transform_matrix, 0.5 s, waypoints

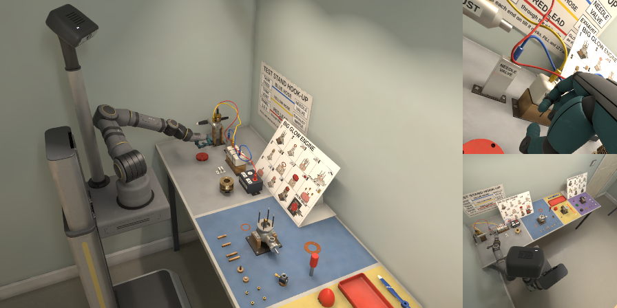R 467 255 86, 41 3 -91, 82 -44 35, 10, tips 14 23 90, 15 54 91, 5 36 62. Base. Camera -76 -1192 1108, 35 75 -57, 91 -41 2
matrix: 0.396 0.824 0.405 0.467 0.896 -0.444 0.026 0.255 0.201 0.353 -0.914 0.086; gripper: 0.010; thumb: 0.014 0.023 0.090; index: 0.015 0.054 0.091; middle: 0.005 0.036 0.062
base: 0.000 0.000 0.000

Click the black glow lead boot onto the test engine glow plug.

matrix: 0.054 0.849 0.526 0.483 0.997 -0.079 0.026 0.241 0.063 0.522 -0.850 0.099; thumb: 0.014 0.023 0.091; index: 0.014 0.056 0.092
